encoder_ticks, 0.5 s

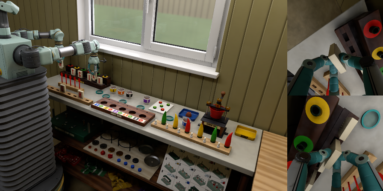R joints 93 9 -107 48 -106 95 6, 646 -100 116, -1 0 -100, -100 -4 1, 7, tips 0 -16 145, 5 7 143, -5 7 142. L joints 87 36 -85 74 -130 113 3, 595 261 149, -1 -1 -100, 100 4 -1, 6, tips 0 16 146, 4 -7 144, -6 -7 143. Torso joints 388. Base. Camera -696 -1445 809, 77 48 -42, 56 -83 7
3101,2147,829,2590,847,3133,2118,7,0,-16,145,5,7,143,-5,7,142,3039,2459,1080,2894,570,3332,2087,6,0,16,146,4,-7,144,-6,-7,143,388,0,0,2048

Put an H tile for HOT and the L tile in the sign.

3103,2150,829,2596,846,3131,2123,33,0,16,123,-25,-14,111,24,-14,111,3012,2389,1073,2725,574,3276,2014,35,0,-16,123,-28,16,109,25,14,111,388,0,0,2048
